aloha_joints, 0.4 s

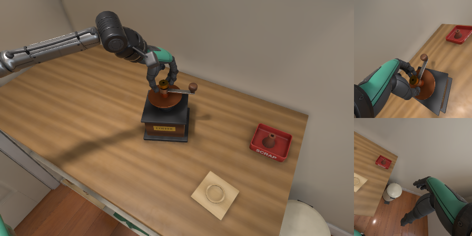R joints 103 57 -57 124 -102 103 -119, 441 -170 1131, 0 0 -100, 100 0 0, 96, tips 15 -12 123, 21 106 124, 4 106 125, -13 107 122, -28 104 102. L joints 135 74 -118 100 85 -60 26, 564 367 1015, 0 0 -100, -100 4 0, 35, tips 15 -22 124, 23 -72 126, 6 -72 125, -10 -40 66, -22 -40 58. Torso joints 215. Base. Camera 270 3 1429, 43 46 -78, 70 -71 -3
[2.349, 1.285, -2.066, 1.748, 1.484, -1.055, 0.451, 0.37, 0.015, -0.022, 0.124, 0.023, -0.072, 0.126, 0.006, -0.072, 0.125, -0.010, -0.040, 0.066, -0.022, -0.040, 0.058, 1.804, 0.991, -0.992, 2.170, -1.778, 1.805, -2.076, 1.00, 0.015, -0.012, 0.123, 0.021, 0.106, 0.124, 0.004, 0.106, 0.125, -0.013, 0.107, 0.122, -0.028, 0.104, 0.102, 0.215, 0.000, 0.000, 0.000]

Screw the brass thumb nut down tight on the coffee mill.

[2.313, 1.063, -2.066, 1.749, 1.195, -1.490, 1.501, 0.37, 0.015, -0.021, 0.124, 0.024, -0.072, 0.126, 0.006, -0.072, 0.125, -0.010, -0.040, 0.065, -0.021, -0.040, 0.059, 1.803, 0.991, -0.993, 2.170, -1.779, 1.805, -2.076, 1.00, 0.015, -0.012, 0.123, 0.021, 0.106, 0.124, 0.004, 0.106, 0.125, -0.013, 0.107, 0.122, -0.028, 0.104, 0.102, 0.215, 0.000, 0.000, 0.000]
